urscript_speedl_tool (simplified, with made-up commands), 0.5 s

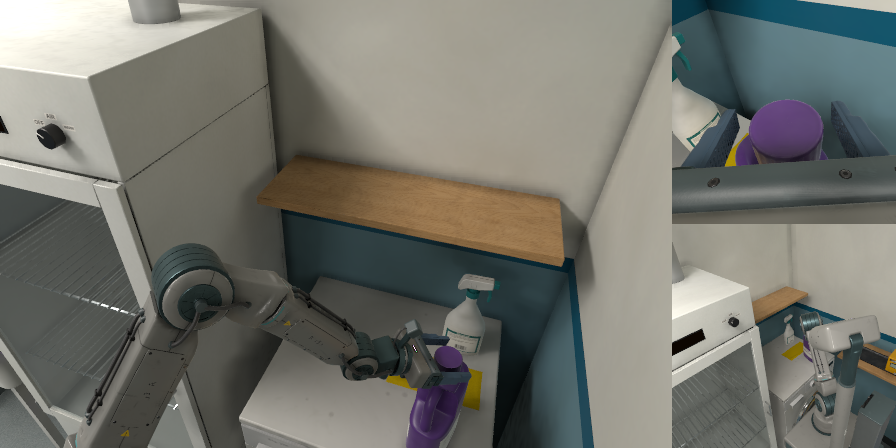R 236 760 572, 90 36 24, 26 -1 -96, 83. Camera 1885, 0 59 81, 100 1 0

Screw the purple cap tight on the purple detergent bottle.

speedl(in_tool([0.001, 0.010, 0.055, -0.24, 0.62, 0.05]), a=5)
rq_move(84)
